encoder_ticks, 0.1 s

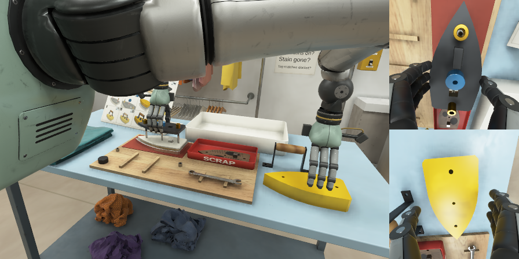R joints 117 68 -134 80 -74 12 -79, 491 -574 85, -1 0 -100, -100 2 1, 126, tips 0 -73 145, 23 71 147, 0 71 147, -23 71 147. L joints 103 -5 -119 57 -70 29 -26, 618 -23 110, -3 -2 -100, 100 0 -3, 89, tips 0 56 145, 23 -47 146, 0 -51 146, -23 -52 147. Torso joints 707. Base. Camera -168 -405 417, 89 28 -35, 31 -95 3
3374,2825,528,2954,1210,2189,1147,126,0,-73,145,23,71,147,0,71,147,-23,71,147,3218,1988,691,2699,1253,2378,1753,89,0,56,145,23,-47,146,0,-51,146,-23,-52,147,707,0,0,2048

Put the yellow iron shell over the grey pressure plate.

3324,2830,558,2951,1231,2172,1150,126,0,-73,145,23,71,147,0,71,147,-23,71,147,3219,1992,696,2708,1257,2367,1759,74,0,16,140,23,-25,144,0,-29,145,-23,-34,146,707,0,0,2048
